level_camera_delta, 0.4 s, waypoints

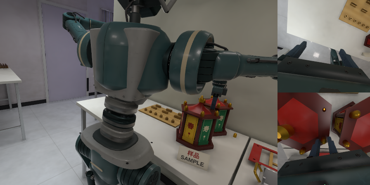R 442 258 762, -1 100 1, 49 -1 87, 26. L -134 83 1049, 1 100 0, 81 -1 -58, 110. Base. Camera 463, 2 27 96, 100 -9 0

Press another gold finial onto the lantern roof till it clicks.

R500481499499499499490 L500500500 B500500500
